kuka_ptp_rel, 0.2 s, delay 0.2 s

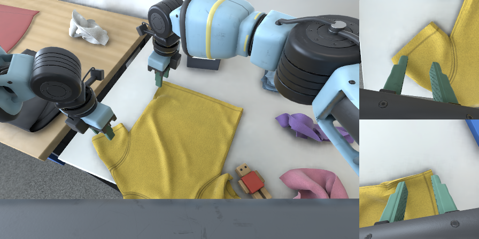R joints 118 -4 -101 49 98 -72 -13, 619 57 825, 5 15 -99, 91 -41 -1, 37. L joints 118 50 -99 124 83 -82 49, 418 205 827, 0 0 -100, -42 -91 0, 35. Torso joints 365. Base. Head 0 58. Camera 197 0 1251, 52 0 -85, 0 -100 0

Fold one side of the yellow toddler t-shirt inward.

R: PTP_REL {A1 -0.92, A2 -0.63, A3 -0.09, A4 -1.09, A5 -0.46, A6 0.48, A7 -0.39}
L: PTP_REL {A1 -0.96, A2 0.02, A3 -0.43, A4 -0.29, A5 -1.13, A6 0.67, A7 -0.12}
